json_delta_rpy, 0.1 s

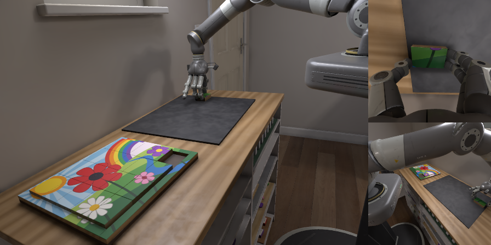R 779 113 38, -1 2 -100, -52 86 2, 80, tips 0 -55 176, 30 48 178, 0 48 178, -30 125 157. Base. Camera -306 838 385, 81 -46 -36, -52 -85 -8

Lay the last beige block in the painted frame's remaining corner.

{"arm": {"grip": 0.42, "thumb": {"thumb_x": 0.0, "thumb_y": 4.5, "thumb_z": 1.0}, "index": {"index_x": 0.0, "index_y": 1.2, "index_z": 0.0}, "middle": {"middle_x": 0.0, "middle_y": 1.3, "middle_z": 0.0}, "ring": {"ring_x": 0.0, "ring_y": -1.4, "ring_z": 0.7}}}
